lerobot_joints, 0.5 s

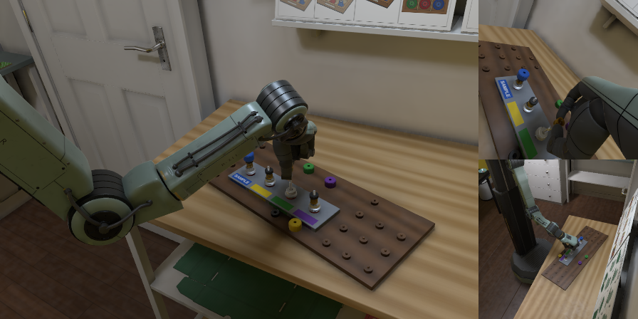R joints 16 16 95 29 -87 -48, 632 -40 900, 0 0 -100, 80 60 0, 3, tips 23 39 128, 25 70 131, 8 53 78, -13 50 70. Torso joints 706. Base. Camera 142 -632 1473, 43 70 -57, 80 -58 -12
{"j1.pos": 15.6, "j2.pos": 16.3, "j3.pos": 95.0, "j4.pos": 28.8, "j5.pos": -87.0, "j6.pos": -48.1, "grip.pos": 3, "thumb_x.pos": 22.7, "thumb_y.pos": 38.9, "thumb_z.pos": 128.4, "index_x.pos": 24.7, "index_y.pos": 69.5, "index_z.pos": 130.5, "middle_x.pos": 8.2, "middle_y.pos": 52.8, "middle_z.pos": 78.0, "ring_x.pos": -13.5, "ring_y.pos": 49.8, "ring_z.pos": 69.6, "t1.pos": 706.3, "forward.pos": 0.0, "left.pos": 0.0, "turn_left.pos": 0.0}

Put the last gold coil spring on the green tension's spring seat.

{"j1.pos": 15.6, "j2.pos": 15.9, "j3.pos": 93.2, "j4.pos": 28.8, "j5.pos": -85.2, "j6.pos": -49.1, "grip.pos": 0, "thumb_x.pos": 22.4, "thumb_y.pos": 41.7, "thumb_z.pos": 127.4, "index_x.pos": 25.3, "index_y.pos": 66.1, "index_z.pos": 129.1, "middle_x.pos": 8.1, "middle_y.pos": 52.8, "middle_z.pos": 78.0, "ring_x.pos": -13.5, "ring_y.pos": 49.9, "ring_z.pos": 69.5, "t1.pos": 706.3, "forward.pos": -0.1, "left.pos": 0.0, "turn_left.pos": 0.0}
